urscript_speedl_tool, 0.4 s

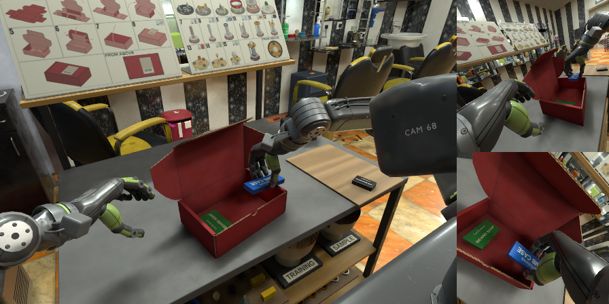R 80 397 559, 0 100 -1, -63 1 78, 33, tips 15 22 125, 21 70 125, 4 70 125, -13 66 121, -27 67 109. L -180 352 394, 47 80 38, -6 46 -89, 60, tips 15 -9 124, 21 -84 125, 4 -84 125, -13 -85 122, -27 -83 111. Base. Camera 1366, -2 49 87, 100 3 0

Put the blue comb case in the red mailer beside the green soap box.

speedl(in_tool([0.104, 0.048, 0.021, 0.00, 0.00, 0.00]), a=5) # right
rq_move(207) # right
set_thumb([0.000, 0.000, 0.000]) # right
set_index([0.000, 0.000, 0.000]) # right
set_middle([0.000, 0.000, 0.000]) # right
set_ring([0.000, 0.000, 0.000]) # right
set_little([0.000, 0.000, 0.000]) # right
speedl(in_tool([-0.002, 0.001, -0.001, 0.00, 0.00, 0.00]), a=5) # left
rq_move(94) # left
set_thumb([0.000, 0.000, 0.000]) # left
set_index([0.000, 0.000, 0.000]) # left
set_middle([0.000, 0.000, 0.000]) # left
set_ring([0.000, 0.000, 0.000]) # left
set_little([0.000, 0.000, 0.000]) # left
set_base([0.000, 0.000, 0.000])
